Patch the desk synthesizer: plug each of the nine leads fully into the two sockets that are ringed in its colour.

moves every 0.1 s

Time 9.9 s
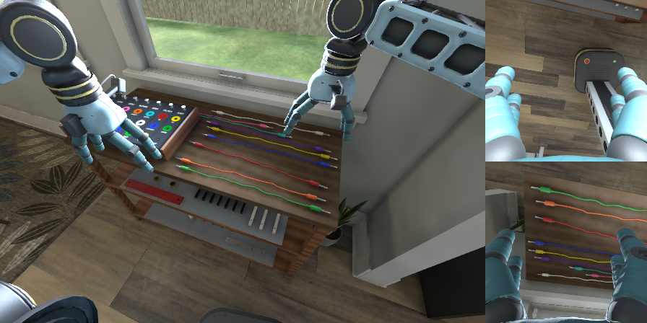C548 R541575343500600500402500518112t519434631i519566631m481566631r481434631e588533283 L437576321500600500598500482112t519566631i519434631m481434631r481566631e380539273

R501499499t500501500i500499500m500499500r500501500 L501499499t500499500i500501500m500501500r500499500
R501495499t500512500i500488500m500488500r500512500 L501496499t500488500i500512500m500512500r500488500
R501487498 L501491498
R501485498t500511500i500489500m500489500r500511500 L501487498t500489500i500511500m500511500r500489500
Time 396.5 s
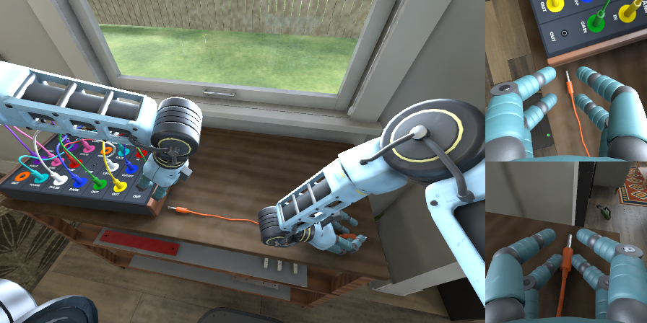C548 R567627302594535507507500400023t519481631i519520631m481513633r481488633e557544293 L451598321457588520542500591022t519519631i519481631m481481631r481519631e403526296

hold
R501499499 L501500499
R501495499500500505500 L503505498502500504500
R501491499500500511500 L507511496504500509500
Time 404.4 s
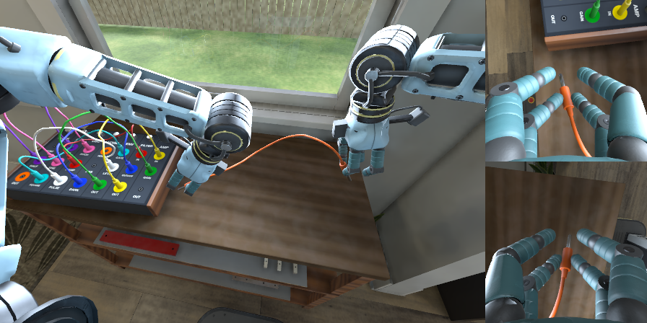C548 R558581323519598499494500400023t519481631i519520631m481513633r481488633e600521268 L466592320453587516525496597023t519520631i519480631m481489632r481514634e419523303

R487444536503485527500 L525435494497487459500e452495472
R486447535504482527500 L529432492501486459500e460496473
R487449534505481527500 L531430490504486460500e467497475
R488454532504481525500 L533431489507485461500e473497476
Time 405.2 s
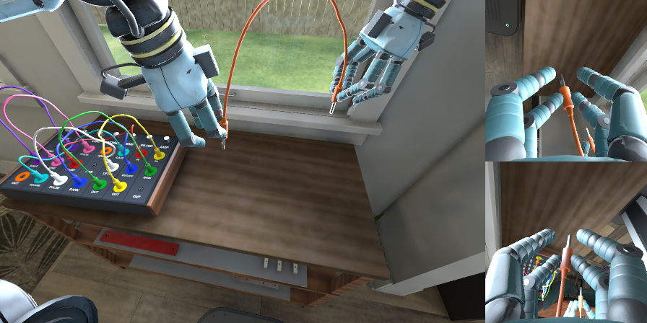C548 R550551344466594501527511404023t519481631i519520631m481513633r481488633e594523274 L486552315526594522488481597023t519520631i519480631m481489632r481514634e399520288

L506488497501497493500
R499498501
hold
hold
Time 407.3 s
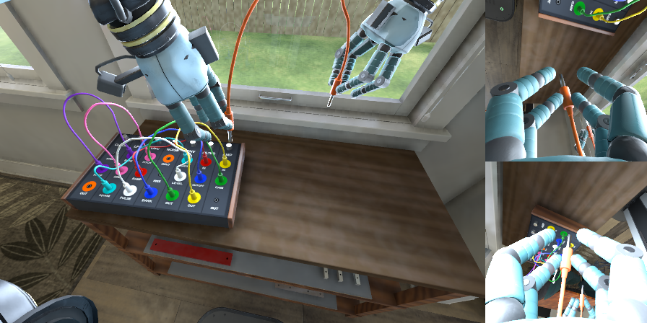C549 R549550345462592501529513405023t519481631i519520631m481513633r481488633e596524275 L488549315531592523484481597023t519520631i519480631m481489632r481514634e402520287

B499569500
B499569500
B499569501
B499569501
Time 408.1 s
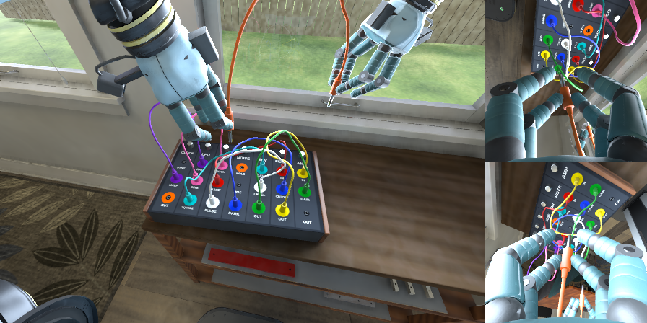C549 R549550345462593501529513405023t519481631i519520631m481513633r481488633e596524275 L488549315531592523484481597023t519520631i519480631m481489632r481514634e402520286

B499559500
B499555500
B499551500
B500547500
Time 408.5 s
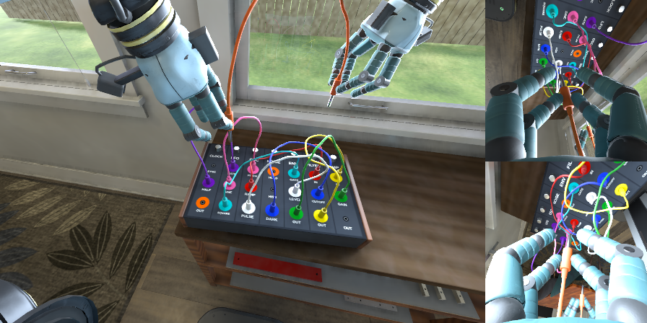C548 R549550345462593501529513405023t519481631i519520631m481513633r481488633e593524275 L488549315531592523484481597023t519520631i519480631m481489632r481514634e399520287

B500542500
B500536500
B499530501
B499524501
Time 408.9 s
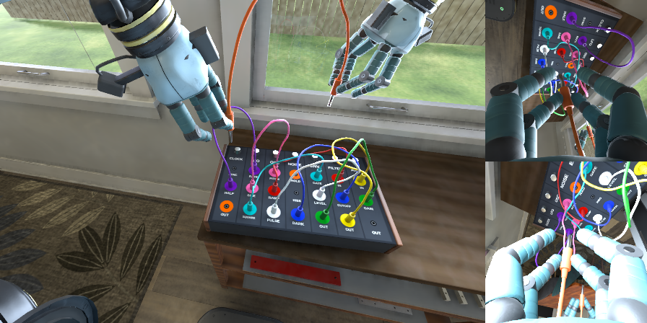C549 R549550345462593501529513405023t519481631i519520631m481513633r481488633e593524275 L488549315531592523484481597023t519520631i519480631m481489632r481514634e399520287

B500517500
B500511499
hold
hold
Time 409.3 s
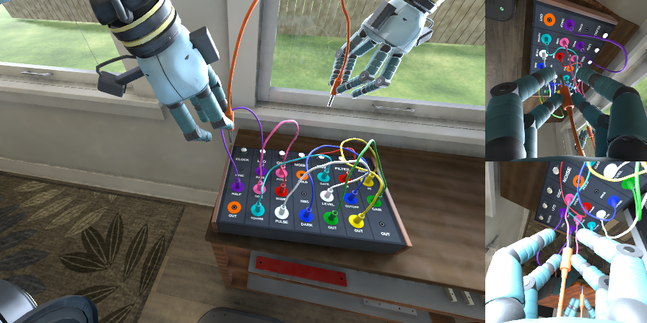C549 R549550345462593501529513405023t519481631i519520631m481513633r481488633e593524275 L488549315531592523484481597023t519520631i519480631m481489632r481514634e399520287

hold
R501509501 L500510498
R499520506 L499522499
R499537512 L499535499
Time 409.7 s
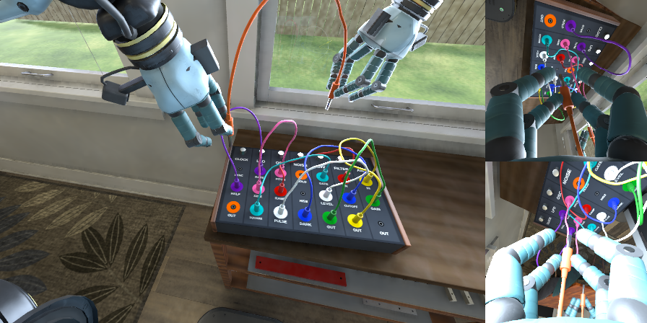C548 R549553347462593501529513405023t519481631i519520631m481513633r481488633e593525276 L488553315531592523484481597023t519520631i519480631m481489632r481514634e398521288

R499550516 L499542499501500500500
R500559516 L500550499
R500564513 L499554498
R500566508 L499558497501500500500e494517505
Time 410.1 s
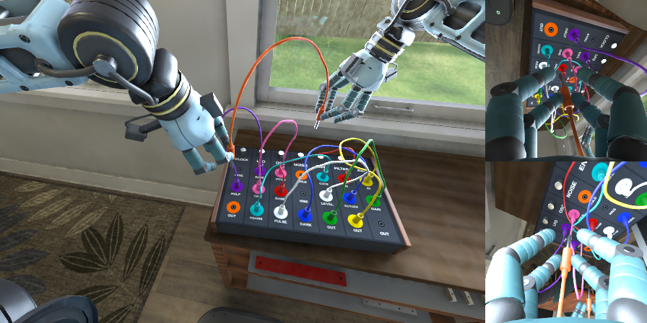C549 R549573352462592501529513405023t519481631i519520631m481513633r481488633e594532279 L487570315531592524484480597023t519520631i519480631m481489632r481514634e395526289

R500567503 L499559497e496516505
R500566500 L499559497501500500500
R501564498 L499558497
R500555491e510518497 L499556497501500500500
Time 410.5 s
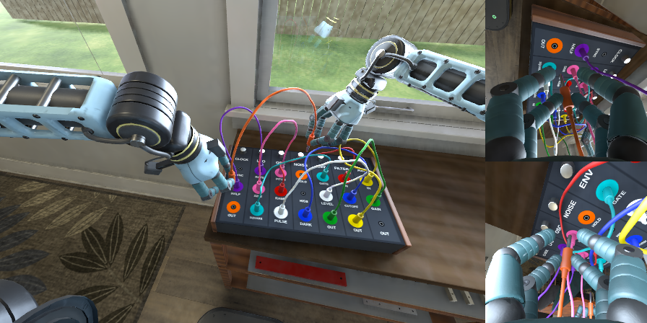C549 R549594352462593501529513405023t519481631i519520631m481513633r481488633e597541280 L487589315531592525484479596023t519520631i519480631m481489632r481514634e394531291

R498543483 L499553498
R498530477 L499545498
R497521477 L499535497501500500500
R498512483 L499521498
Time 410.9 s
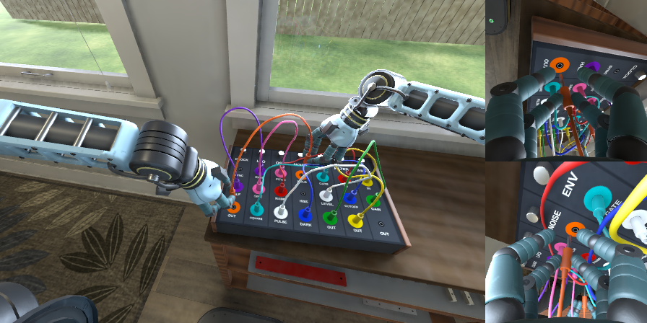C548 R548604346462593502529514405022t519481631i519519630m481513633r481488633e601544277 L487604314531592526484479596023t519520631i519480631m481489632r481514634e395537294

L500510499
hold
hold
hold
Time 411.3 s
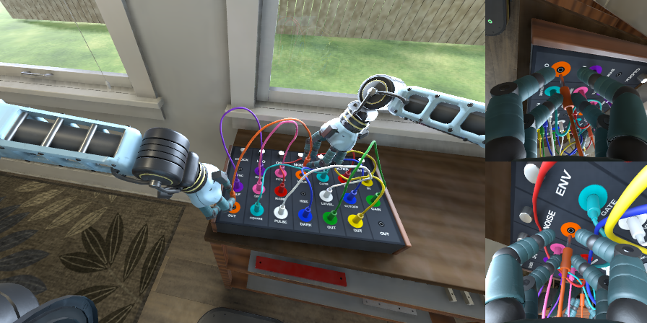C549 R548605345462593501529513405021t519481631i519518630m481513633r481488633e603544276 L487605314531591526484478596023t519520631i519480631m481489632r481514634e395538295

hold
hold
R500505498 L500503500
R499509498 L499508501
R499512498 L499511501
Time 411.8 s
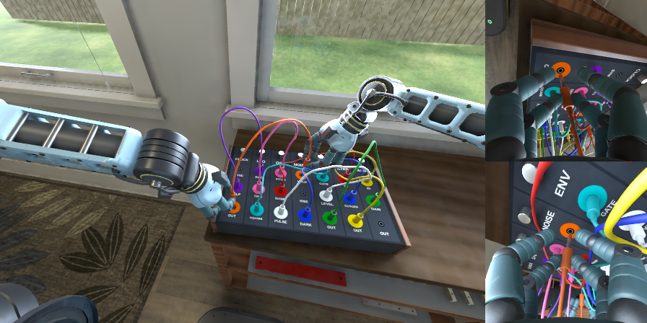C548 R548606345462593501529513405021t519481631i519518630m481513633r481488633e603545276 L487606315531591526484478596023t519520631i519480631m481489632r481514634e395539295

R499512499 L500510501
R500510499 L500507500
hold
hold
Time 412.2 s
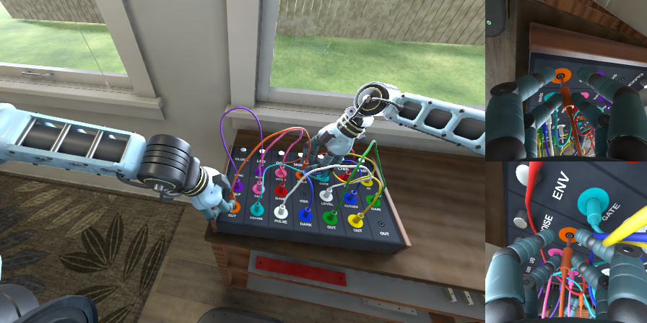C548 R548609345463593501529513405021t519481631i519517630m481513633r481488633e603546276 L487609315531591526484478596023t519520631i519480631m481489632r481514634e396540296

hold
hold
hold
hold
L501500500
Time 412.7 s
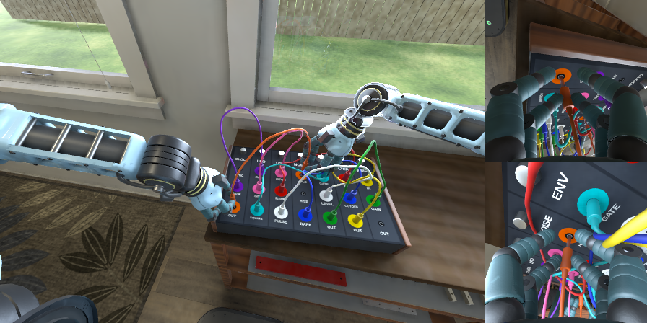C548 R548609345463593501529513405021t519481631i519517630m481513633r481488633e603546276 L487609315531591526484478596023t519520631i519480631m481489632r481514634e396540296

hold
hold
L501499499
hold
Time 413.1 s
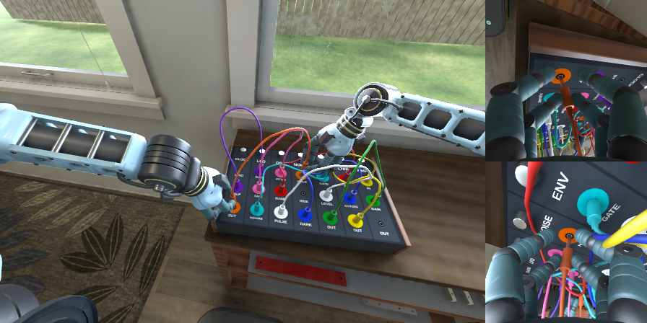C548 R548609345463593501529513405021t519481631i519517630m481513633r481488633e603546276 L487609315531591526484478596023t519520631i519480631m481489632r481514634e396540296

hold
R501506499 L501504499e503498502
R501510499 L501508499
R501513499 L500511499
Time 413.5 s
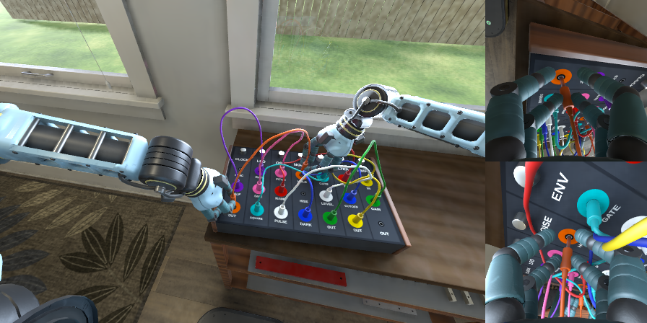C548 R548610345463593501529513405021t519481631i519517630m481513633r481488633e603546277 L487610315531591526484478596023t519520631i519480631m481489632r481514634e396540296

R501514499 L500512499
hold
R502510500
Rm500496498r500504497 L501504501
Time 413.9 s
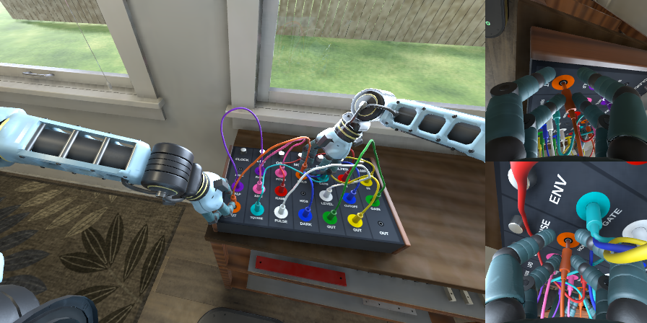C548 R548612345463593501529513405021t519481631i519517630m481512633r481487633e603547278 L487613316532591526484478596023t519520631i519480631m481492631r481515634e397541297

Rm500494496r500506496
Rm500493495 Lm500498501
Rm500491495r500510495 Lm500496501
Rm500488494r500514493 Lm500495501r500486495
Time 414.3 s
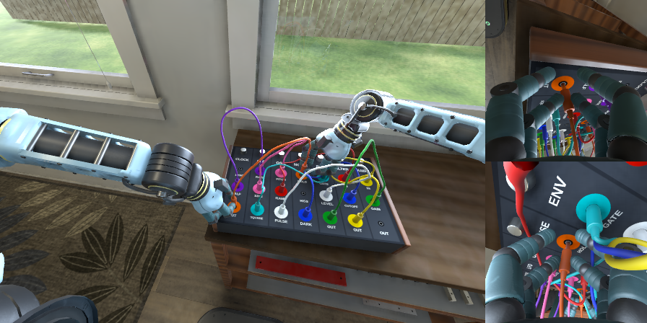C548 R548613345463593501529513405021t519481631i519518630m481512631r481486632e602548278 L487613316532591526484478596023t519520631i519480631m481488632r481512633e397541297

Rm500486495r500517493 Lm500499499r500491496
Lm500504498
Lm500509497r500494497
Rt500503500i500498501m500505500r500495500 Lm500504499r500497499
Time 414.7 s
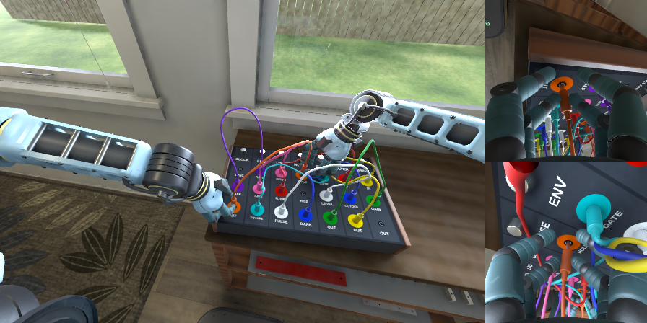C548 R548613345463593501529513405022t519481631i519519630m481512631r481488631e603548277 L487614316531591526484478596023t519520631i519480631m481486632r481511632e397541297

Rm500506500r500494500 Lm500499500r500499500
R502499500499499499500t500502500i500497502m500506500r500494500 L502498500499500501500t500499500i500501500m500497501r500499500
R501491500497498495500 L502494501495501502500t500497500i500502500r500499500
R500484501495497492500m500501500r500499500 L503489502491503503500
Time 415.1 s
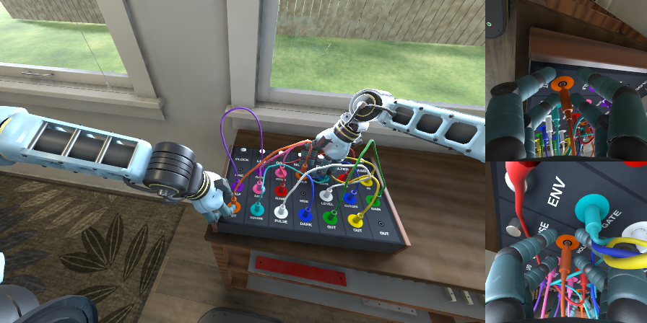C548 R548613345465594499530510405019t519483631i519518632m481518631r481482631e601547278 L487613316531592524484480597021t519519631i519481631m481485632r481513633e397541297

R499478501493496490500m500499500r500501500 L504483502486504504500
R499479500494496491500 L504481502484505505500
R499485499496497494500i500499499 L504482501485505504500r500499499
Ri500500499 L503486500489504502500m500501499
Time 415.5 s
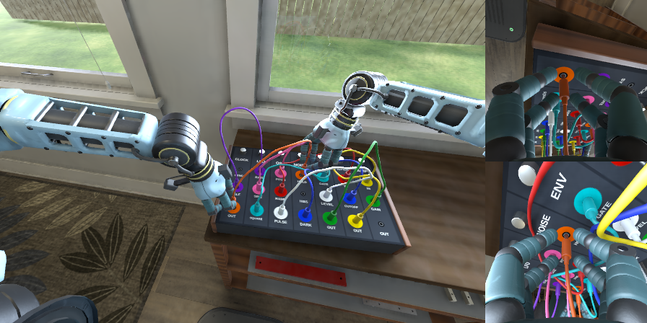C549 R547607345474596492534501406016t519483631i519516632m481517631r481483631e596543281 L488608316526596508489495599018t519517631i519482631m481484633r481512633e400538298

Ri500501499 L502492499494502501500m500497499r500504499
R500499499500500499500 Lt500501500m500497499r500508499
Lm500498499r500506499
hold
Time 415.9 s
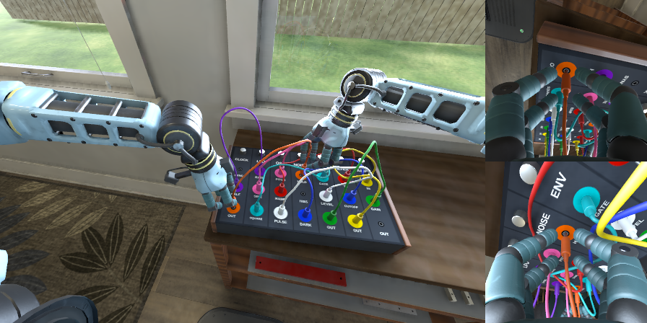C549 R547606345476597491534500406017t519483631i519516631m481517631r481483631e595543281 L488606316526597502491500600019t519517631i519482631m481482632r481517632e400537299

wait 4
R499500499
hold
hold
hold
R503499499t500505500i500495500m500495500r500505500 L499503499t500496500i500505500m500505500r500494500
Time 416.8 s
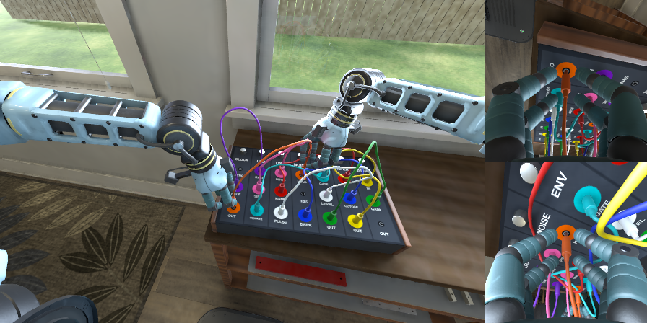C549 R547606345476597491534500406017t519483631i519516631m481517631r481483631e595543281 L488606316526597502491500600019t519518631i519482631m481482631r481518631e400537299

R506499500 L498505499
Rt500505500m500495500r500505500 L498505499t500496500i500505500m500505500
R504500500t500505500i500495500m500495500r500505500 L499503499t500496500i500505500m500505500r500494500
Rt500505500i500495500m500495500r500505500 Lt500496500i500505500m500505500r500494500
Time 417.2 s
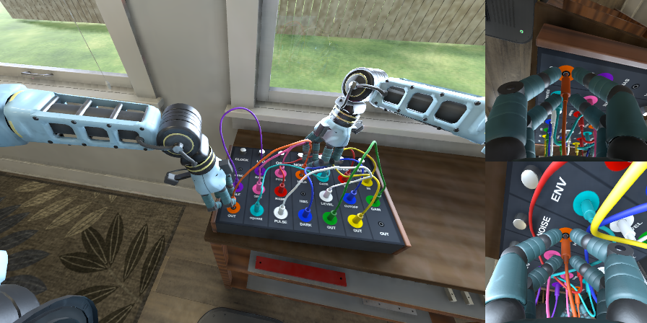C549 R549606345476597491534500406006t519489631i519511631m481511631r481488631e595543281 L488608316526597502491500600009t519513631i519488631m481487631r481512631e400538299

Rt500505500m500495500r500505500 L500501499t500496500i500505500m500505500r500494500
Rt500505500i500495500m500495500r500505500 L500504499t500496500i500505500m500503500r500497500
R499500499t500505500i500495500m500495500r500505500 L500508499t500496500i500505500m500500499r500500499e504499502
R497501498t500506500i500495500m500495500r500506500 L500511499t500496500i500505500m500500499r500500499
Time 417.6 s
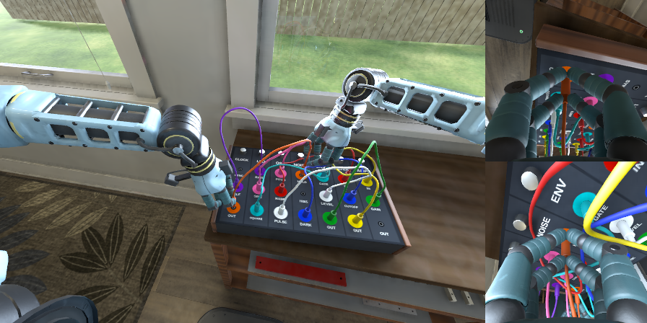C548 R549606345476597491534500406000t519494632i519507632m481506631r481493632e595543281 L488608316526597503491500600000t519508631i519493631m481489632r481509632e400538299

R494503498i500494500m500499500r500501500 L499514499t500495500i500505500
R494507498t500504499i500494499m500498499r500502499 L499516499t500495500i500506499
R495512498t500513493i500481490m500483491r500518491 L499517499t500494500i500506499m500499501r500501501
R496516499t500525484i500464474m500467477r500535476 L499515499t500497498i500506497m500502500r500498500
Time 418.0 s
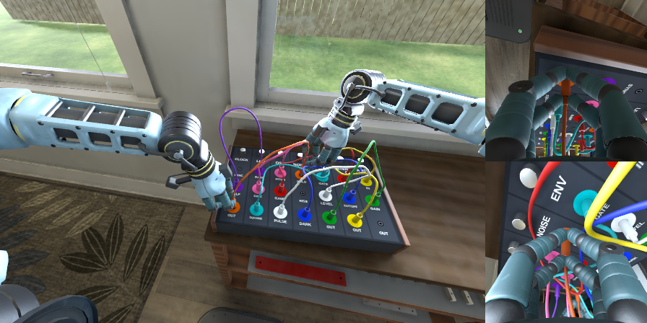C548 R548607345475597492534501406000t519496632i519507633m481505631r481494631e595543282 L487612317527596503491499600000t519506632i519494633m481489630r481509630e400539300

R496519498t500531477i500457462m500459465r500543464 Lt500496497i500508496m500504499r500496499
R496523498t500527481i500461469m500464472r500538471
R496526498t500523485i500465475m500469478r500534477 Lt500496498m500503499
R496526498t500519489i500470480m500474484r500529482 Li500506497
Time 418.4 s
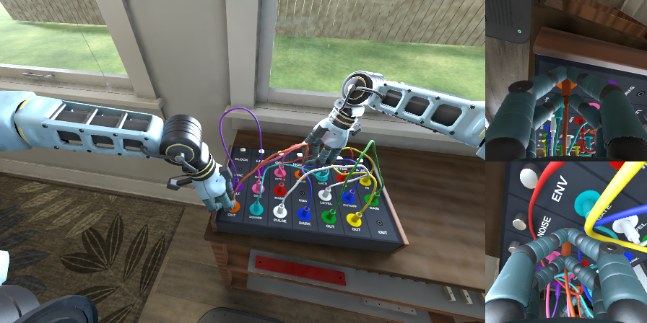C548 R548608347473596493534502406000t519497631i519506633m481503630r481494631e595545283 L487613317527596504491499600000t519507631i519495632m481490630r481510630e400540301

R496526498t500515492i500475486m500479489r500524488 Lt500497498
Rt500511494i500481490m500485493r500518492
R499501502500500500500t500509495i500484492m500488495r500514494 L499501502500500500500i500506497
R499501502t500506497i500488494m500492497r500510496
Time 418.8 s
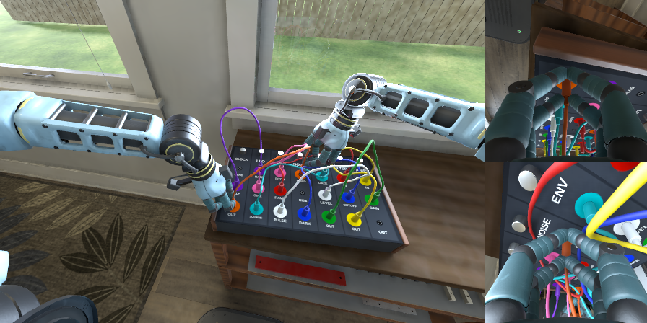C548 R548609347472596492534502406000t519496632i519507633m481504630r481495631e595545283 L487612317527596504491499600000t519507631i519495632m481490630r481510630e400539301

Rt500501499i500496497m500499500r500503499
Rt500497499i500501498m500503501r500498500 Li500505497
Rt500497500m500504501r500498500
Rm500504501r500497500 Lt500497499
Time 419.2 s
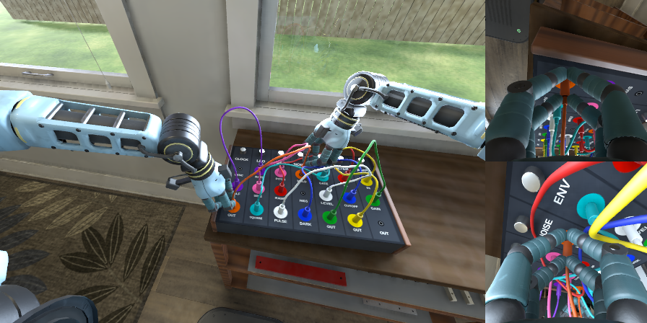C548 R548608346471596492534502406000t519493631i519508631m481506630r481494631e596545282 L487612317527596504491499600000t519507631i519494631m481489630r481509630e400539299

Rt500499500 Lt500498499
Rm500503501r500499500 Li500505498
Rt500492499i500508500m500511501r500492500 Li500504498m500504499
Rt500490500i500510500m500514501r500491500 Lt500503500i500498499m500501500r500501500
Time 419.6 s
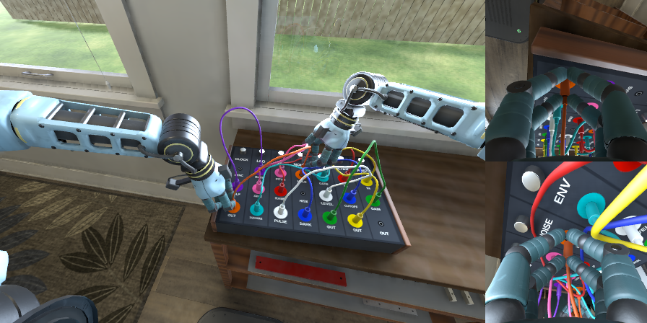C548 R548608346472596492534502406002t519491631i519509631m481510631r481491631e596545282 L487612317527596504491499600000t519507631i519495631m481489630r481509630e400539299

Rm500514500 Lt500509500i500490500m500496500r500506500
Rm500505500r500495500 Lt500512500i500486500m500494501r500509501
Ri500502500m500499500 Lm500494501r500509501
Rm500497500 Lt500505500i500493500m500495501r500505501
